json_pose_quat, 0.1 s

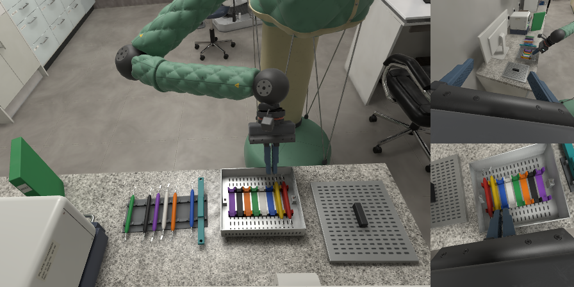R 590 -431 71, 54 -17 -82, -30 -96 0, 5. L 810 67 444, 10 -92 -37, -95 2 -31, 110. Base. Camera 955 -643 643, -65 13 -75, 28 96 -8
{"right": {"position": [0.590, -0.431, 0.071], "rotation": [0.045, 0.944, -0.143, 0.294], "gripper": 0.005}, "left": {"position": [0.810, 0.067, 0.444], "rotation": [0.298, 0.514, -0.649, 0.475], "gripper": 0.110}, "base": [0.000, 0.000, 0.000]}

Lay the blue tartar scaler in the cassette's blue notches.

{"right": {"position": [0.576, -0.462, 0.078], "rotation": [0.043, 0.945, -0.138, 0.294], "gripper": 0.009}, "left": {"position": [0.809, 0.067, 0.444]}}
